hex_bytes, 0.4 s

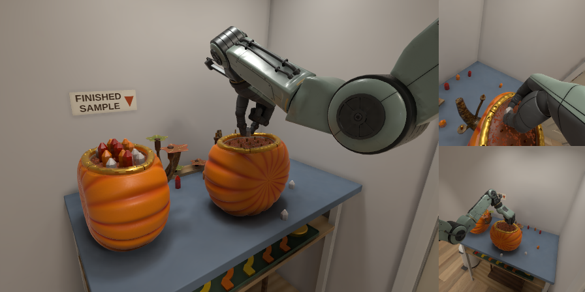R 91 185 717, -11 98 17, 85 0 53, 3, tips 21 41 148, 22 73 150, 8 54 76, -14 52 68. Base. Camera 414, 1 31 95, 100 -2 0

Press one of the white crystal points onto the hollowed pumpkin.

7F87F58247F27E27C2FFF800800800800800800800800800800800800800800800
